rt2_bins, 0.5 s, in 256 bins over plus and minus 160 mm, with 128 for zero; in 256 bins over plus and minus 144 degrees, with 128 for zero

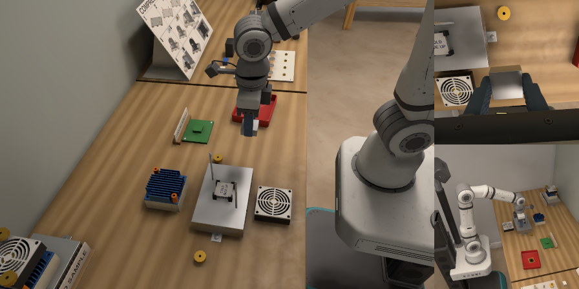R 421 90 149, 1 -1 -100, 6 -100 1, 39. Camera 324 642 650, 22 -67 -71, -96 -26 -6

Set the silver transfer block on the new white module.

0 151 210 146 128 128 128 179
